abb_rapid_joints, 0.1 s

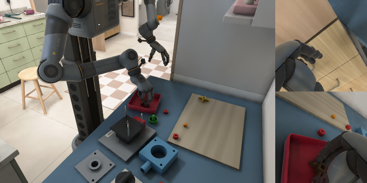R joints 4 44 -52 124 -8 -86 86, 432 -168 26, -1 0 -100, 91 -41 -1, 28, tips 16 25 123, 26 69 124, 6 69 125, -14 43 56. L joints 15 92 -52 141 -162 53 -97, 345 235 46, 1 0 -100, -100 0 -1, 96, tips 17 13 122, 29 -106 123, 6 -107 125, -18 -107 121. Torso joints 766. Camera 727 -861 580, -36 75 -56, 90 44 1
T_ROB_R: MoveAbsJ [4.2,44.0,-52.5,123.9,-8.1,-86.3,86.3], vmax, fine, tool0;
T_ROB_R: g_MoveTo 27.8;
T_ROB_R: Set_thumb [15.7,24.7,123.3];
T_ROB_R: Set_index [25.5,68.7,124.5];
T_ROB_R: Set_middle [5.6,69.3,124.7];
T_ROB_R: Set_ring [-13.6,43.3,56.2];
T_ROB_L: MoveAbsJ [14.7,92.2,-52.2,141.0,-161.5,52.6,-96.8], vmax, fine, tool0;
T_ROB_L: g_MoveTo 96.0;
T_ROB_L: Set_thumb [16.9,12.6,122.0];
T_ROB_L: Set_index [29.1,-106.0,123.5];
T_ROB_L: Set_middle [5.6,-106.9,124.6];
T_ROB_L: Set_ring [-18.0,-107.0,121.0];
Set_torso [766.5];

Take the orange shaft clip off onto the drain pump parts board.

T_ROB_R: MoveAbsJ [4.0,43.7,-52.9,122.4,-8.7,-84.8,86.8], vmax, fine, tool0;
T_ROB_R: g_MoveTo 12.8;
T_ROB_R: Set_thumb [20.9,61.8,108.3];
T_ROB_R: Set_index [23.5,49.8,118.5];
T_ROB_R: Set_middle [5.6,50.3,116.7];
T_ROB_R: Set_ring [-13.5,43.3,56.1];
T_ROB_L: MoveAbsJ [14.8,92.0,-52.2,140.8,-161.3,52.7,-97.1], vmax, fine, tool0;
